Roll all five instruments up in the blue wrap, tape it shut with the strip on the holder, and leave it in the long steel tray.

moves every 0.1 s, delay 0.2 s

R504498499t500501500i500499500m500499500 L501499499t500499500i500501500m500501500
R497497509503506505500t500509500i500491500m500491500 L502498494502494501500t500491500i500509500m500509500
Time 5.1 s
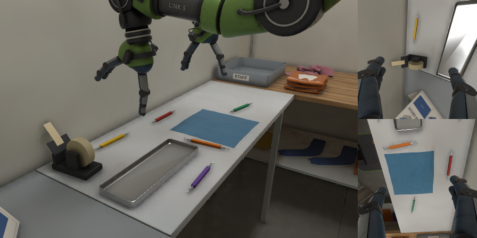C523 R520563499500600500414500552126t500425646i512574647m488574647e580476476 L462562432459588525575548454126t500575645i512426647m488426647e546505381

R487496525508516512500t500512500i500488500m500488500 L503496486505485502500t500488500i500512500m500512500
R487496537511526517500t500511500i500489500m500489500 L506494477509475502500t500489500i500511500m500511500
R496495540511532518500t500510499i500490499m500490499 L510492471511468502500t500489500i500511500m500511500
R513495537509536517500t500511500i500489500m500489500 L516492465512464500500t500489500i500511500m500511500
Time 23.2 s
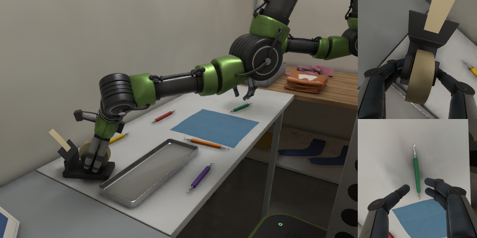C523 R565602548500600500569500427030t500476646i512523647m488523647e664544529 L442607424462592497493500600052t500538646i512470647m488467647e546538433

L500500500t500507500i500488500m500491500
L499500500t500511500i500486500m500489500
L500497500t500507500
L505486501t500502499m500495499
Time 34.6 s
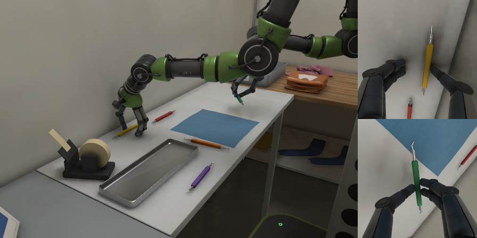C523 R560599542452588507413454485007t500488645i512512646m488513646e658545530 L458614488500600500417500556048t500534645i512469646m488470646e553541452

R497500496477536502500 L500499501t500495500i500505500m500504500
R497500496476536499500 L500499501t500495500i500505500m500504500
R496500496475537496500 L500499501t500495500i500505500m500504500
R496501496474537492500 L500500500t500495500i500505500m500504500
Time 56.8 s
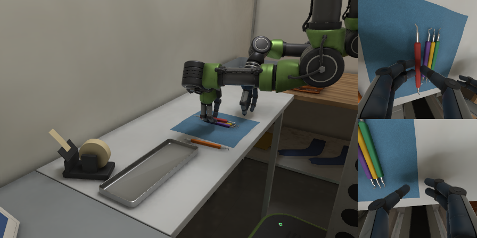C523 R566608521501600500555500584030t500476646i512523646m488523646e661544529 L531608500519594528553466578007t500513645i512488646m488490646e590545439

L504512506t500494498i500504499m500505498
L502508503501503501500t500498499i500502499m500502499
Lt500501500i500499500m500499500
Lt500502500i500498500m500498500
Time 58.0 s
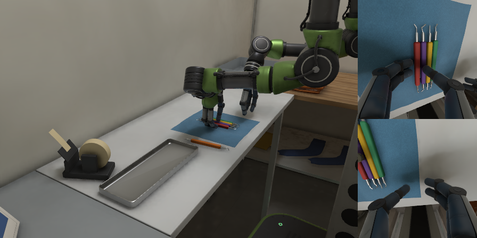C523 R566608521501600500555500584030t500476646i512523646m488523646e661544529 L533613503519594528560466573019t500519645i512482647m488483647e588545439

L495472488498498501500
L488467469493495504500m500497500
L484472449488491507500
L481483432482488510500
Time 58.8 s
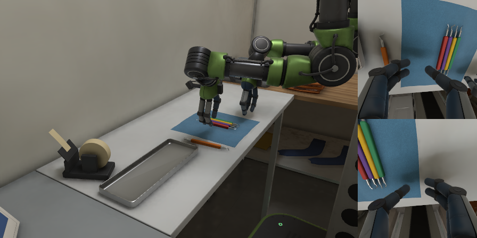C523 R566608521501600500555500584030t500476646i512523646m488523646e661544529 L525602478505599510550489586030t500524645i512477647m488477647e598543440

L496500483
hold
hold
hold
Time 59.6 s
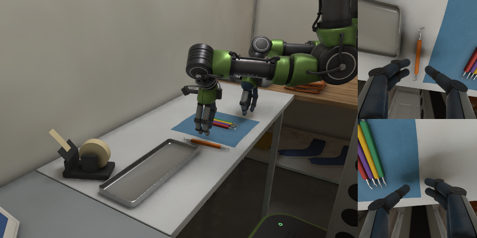C523 R566608521501600500555500584030t500476646i512523646m488523646e661544529 L521603466501600500545500589030t500524645i512477647m488477647e599543441

L501520499t500499501i500502501m500502501
L501509500t500497500i500504500m500505500
Lt500496500i500505500m500505500
Lt500496500i500505500m500506500
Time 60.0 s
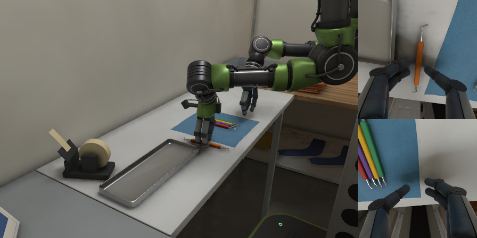C523 R566608521501600500555500584030t500476646i512523646m488523646e661544529 L521614466500600500545500589026t500522645i512479647m488479647e598543441

Lt500496500i500505500m500505500
Lt500496500i500505500m500505500
Lt500496500i500505500m500505500
Lt500496500i500505500m500505500
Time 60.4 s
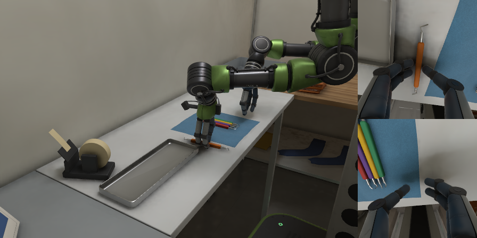C523 R566608521501600500555500584030t500476646i512523646m488523646e661544529 L521614466500600500545500589015t500518645i512485647m488485647e598543441

Lt500496500i500505500m500505500
Lt500499500i500501500m500501500
Lt500497498i500503498m500503498
Lt500493497i500505497m500505497
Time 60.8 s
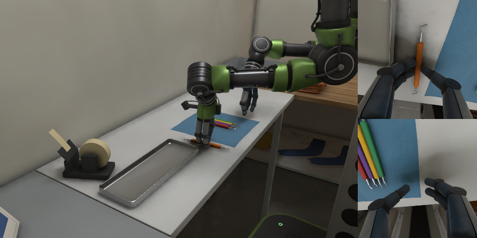C523 R566608521501600500555500584030t500476646i512523646m488523646e661544529 L521614466500600500545500589009t500515646i512489647m488489647e598543441

Lt500492496i500507497m500506497
Li500506498
hold
Lt500494498
Lm500506498
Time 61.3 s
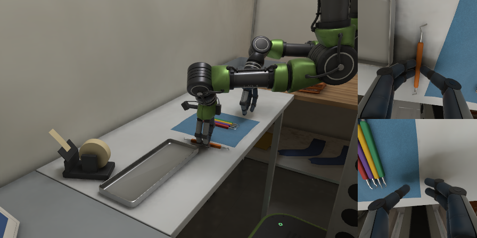C523 R566608521501600500555500584030t500476646i512523646m488523646e661544529 L521614466500600500545500589006t500513644i512490646m488490646e598543441

hold
hold
L501497500
L501486500
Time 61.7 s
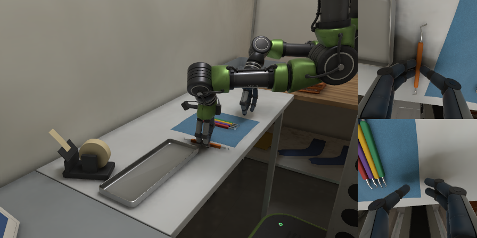C523 R566608521501600500555500584030t500476646i512523646m488523646e661544529 L521614466500600500545500589006t500513644i512490646m488490646e598543441

L501473503502501499500
L504465517508504495500
L508466535515506492500
L512480554520508489500
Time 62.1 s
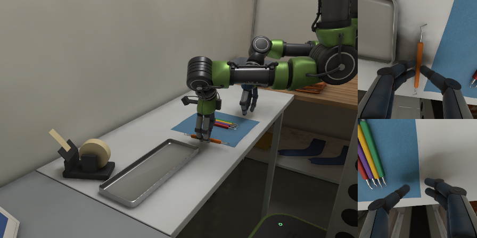C523 R566608521501600500555500584030t500476646i512523646m488523646e661544529 L522607468502600503546497589006t500513644i512490646m488490646e598543441

L515497565521508488500
L515510561517507489500
L512515549510504493500
L508512529505502497500
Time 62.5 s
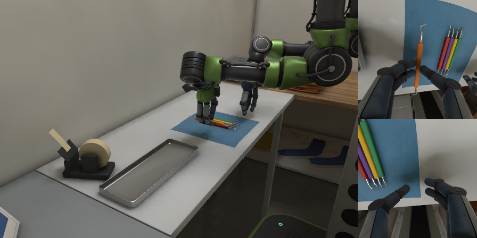C523 R566608521501600500555500584030t500476646i512523646m488523646e661544529 L526603488516596524552471581006t500513644i512490646m488490646e591544440

hold
hold
hold
hold
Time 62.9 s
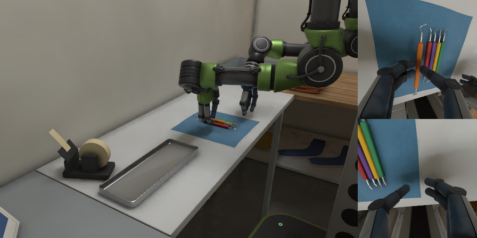C523 R566608521501600500555500584030t500476646i512523646m488523646e661544529 L528606496519594527553467578006t500513644i512490646m488490646e589545440

L504503505
L507507510
L510509514
L510510513501500500500
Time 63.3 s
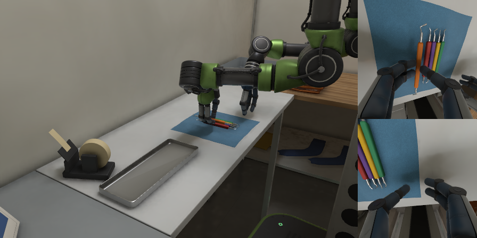C523 R566608521501600500555500584030t500476646i512523646m488523646e661544529 L529608497519594528552467578006t500513644i512490646m488490646e589545440

L508512510
L506513506t500496499i500504499m500504499
L503509503t500499500i500501500m500501500
Lt500501500i500499500m500499500
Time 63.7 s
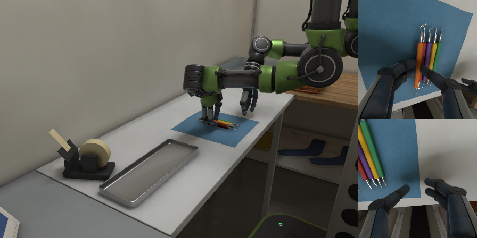C523 R566608521501600500555500584030t500476646i512523646m488523646e661544529 L532611501519594528552466578006t500513644i512490646m488490646e589545439

Lt500502500i500498500m500498500
Lt500503500i500497500m500497500
Lt500504500i500496500m500496500
Lt500504500
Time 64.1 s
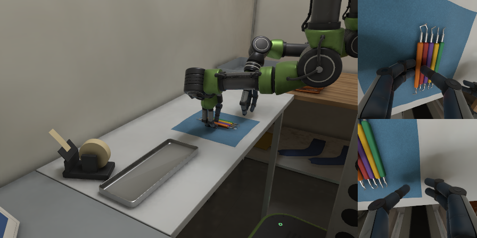C523 R566608521501600500555500584030t500476646i512523646m488523646e661544529 L532613502519594529552466578009t500515644i512488647m488488647e589545439

Lt500502500i500496500m500496500
Lt500501501i500496500m500496500
Lt500501501i500497500
hold
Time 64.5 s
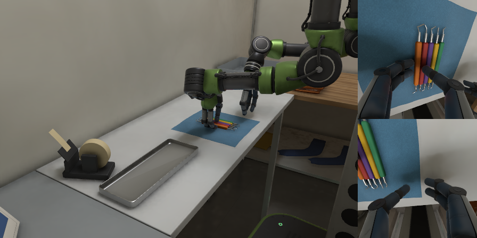C523 R566608521501600500555500584030t500476646i512523646m488523646e661544529 L532613502519594529552466578017t500518644i512484647m488484647e589545439

hold
L500497499
L498488496499500501500
L495477496497499502500t500504500i500496500m500496500
L487472507495499503500t500505500i500495500m500495500
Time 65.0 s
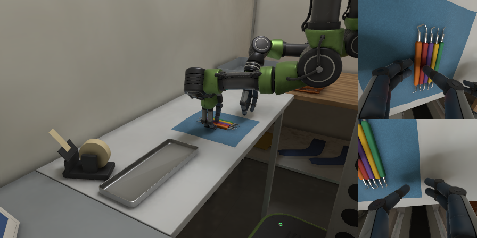C523 R566608521501600500555500584030t500476646i512523646m488523646e661544529 L532612501519594528552466578020t500519645i512482647m488482647e589545439

L479474523493500505500
L474484542491500506500
L478494555489500507500
L497503561488500508500
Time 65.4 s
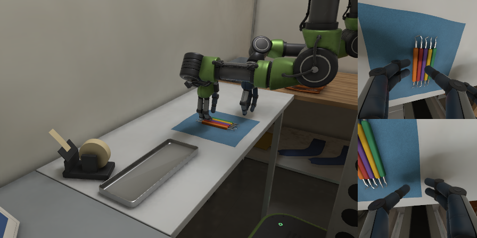C523 R566608521501600500555500584030t500476646i512523646m488523646e661544529 L525603507513597521554475581029t500524645i512477647m488477647e584545441

L518507561489500508500
L533509557490500508500
L537508551492499506500
L533507541494499505500
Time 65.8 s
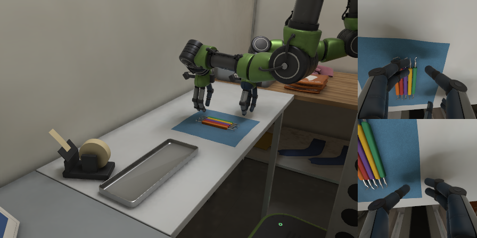C523 R565608521501600500555500584030t500476646i512523646m488523646e661544529 L526605526506600507555491583030t500524645i512477647m488477647e576545447

L525506531
L515504517499500501500
hold
hold
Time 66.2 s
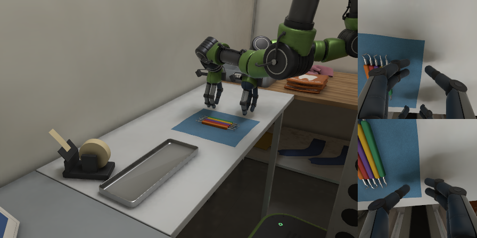C523 R566608521501600500555500584030t500476646i512523646m488523646e661544529 L537608541500600500555500584030t500524645i512477647m488477647e573544453

L501500499
hold
R501500499
R501505500 L500504499
R501510500 L499509498
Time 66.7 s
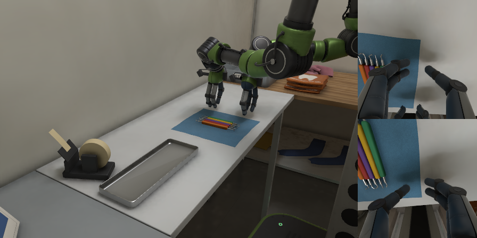C523 R566608521501600500555500584030t500476646i512523646m488523646e661544529 L537608541500600500555500584030t500524645i512477647m488477647e573544453

R501513499500500501500 L499513498
R501514499 L499514498
R502513499 L500513498
R501510499t500504500i500496500m500497500 L500510498t500496500i500504500m500504500
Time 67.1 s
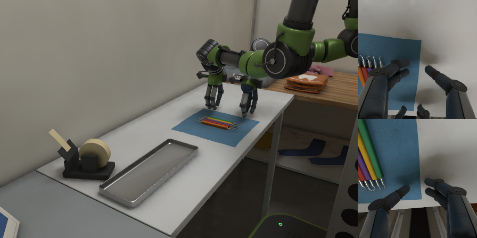C523 R566611521500600500555500584030t500476646i512523646m488523646e661544529 L536611541500600500555500584030t500524645i512477647m488477647e573544454

R501506499t500505500m500496500 L500506497t500495500i500505500m500505500
R500502498t500505500i500496500 L499502497t500495500i500505500m500505500
R500502497t500505500i500496500m500496500 L499502497t500495500i500505500m500505500
R499502497t500505500i500496500m500496500 L499502497t500495500i500505500m500504500
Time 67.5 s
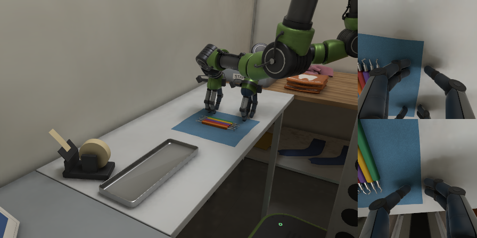C523 R566614520500600500555501584025t500479645i512521646m488521646e661544530 L536614540500600500555500584025t500521645i512479646m488479646e573544454

R499502497t500505500i500496500m500496500 L499502497t500495500m500504500
R499502497t500504500i500496500m500496500 L499502496t500495500i500504500m500504500
Rt500504500i500495500m500496500 L499502496t500495500i500504500m500504500
R500502497t500504500i500495500m500496500 L499502496t500495500i500504500m500504500
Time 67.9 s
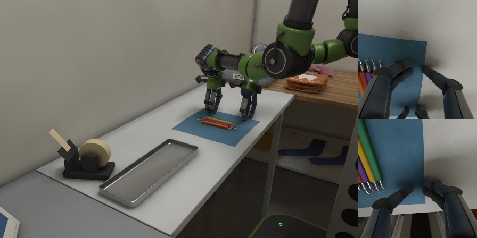C523 R565614519499600499555501584016t500484645i512517646m488517646e660544530 L536614539500600500555500584014t500516645i512485646m488484646e573544454

R499502497t500504500i500495500m500496500 L499502496t500495500i500504500m500504500
R499502497t500504500i500495500m500495500 L499502495t500495500i500504500m500504500
R499502497t500504500i500495500 L498502495t500495500i500505500m500505500
R499500496t500504500i500495500m500495500 L498500495t500495500i500505500
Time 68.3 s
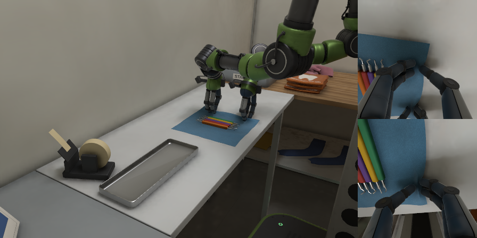C523 R565614519499600500555501584007t500489645i512513647m488513646e659544530 L535614539500600501555499584006t500512646i512488646m488488646e573544453

R498492494t500504500i500495500m500495500 L497493493t500495500i500505500m500505500
R496483491t500504500i500495500m500495500 L495484490t500495500i500505500m500505500
R492475486t500504500i500494500m500495500 L491475486t500494500i500505500m500505500
R490474483t500505500i500494500m500494500 L490474483i500506499m500506499
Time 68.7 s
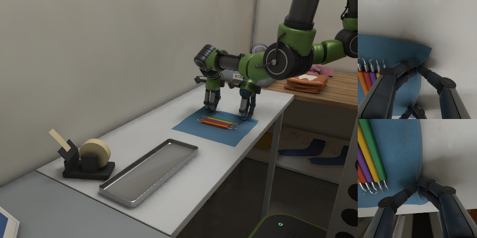C523 R564613517500600500555500584000t500493645i512508647m488508647e659545530 L534613537500600500555500584000t500507646i512493647m488493647e574545452

R493482486t500505500i500493499m500494500 L493482486t500495498i500503499m500503499
Rt500506498i500494498m500495498 Lt500490495i500508497m500508497
Rt500511495i500490496m500491496 L499497498t500486493i500511495m500511495
Rt500515492i500487494m500488494 Lt500485493i500512495m500512495
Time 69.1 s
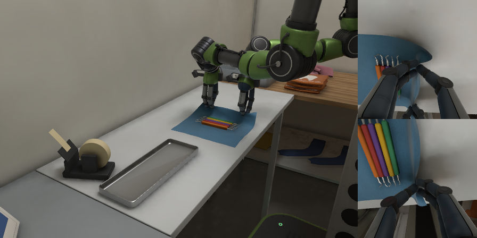C523 R561606513500600500555500584000t500494647i512506649m488505648e657545531 L531606532500600501555499584000t500506647i512494648m488494648e575545449

hold
hold
Li500511495
hold
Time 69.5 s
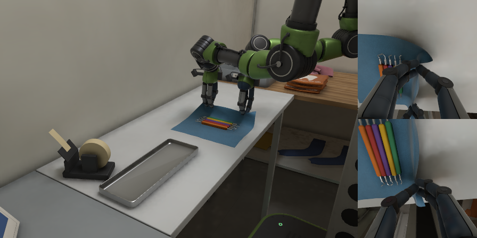C523 R561605512500600500555500584000t500495647i512505648m488505648e656545531 L531605532500600500555500584000t500505647i512495648m488494648e575545449

R501499498
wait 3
R495495490 L494494490
R489490481 L488490481
R483491473 L483491473
